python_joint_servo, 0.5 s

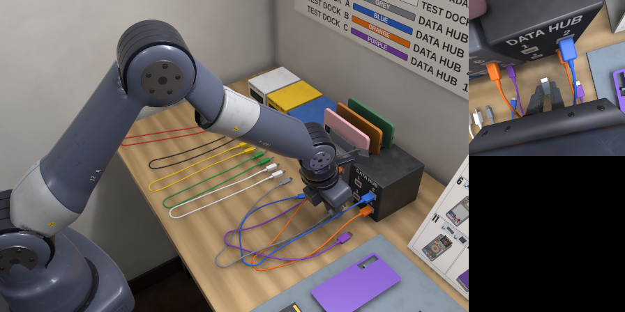R joints 31 55 74 7 34 -17, 571 -289 28, 28 -9 -96, -32 -95 0, 16. Torso joints 488. Camera -18 -600 771, 53 54 -66, 65 -75 -9
arm.servo_j([0.539, 0.957, 1.296, 0.114, 0.601, -0.298])
arm.gripper.move(0.016)
torso.move(0.488)

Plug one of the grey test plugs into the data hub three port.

arm.servo_j([0.540, 0.972, 1.306, 0.113, 0.584, -0.300])
arm.gripper.move(0.031)
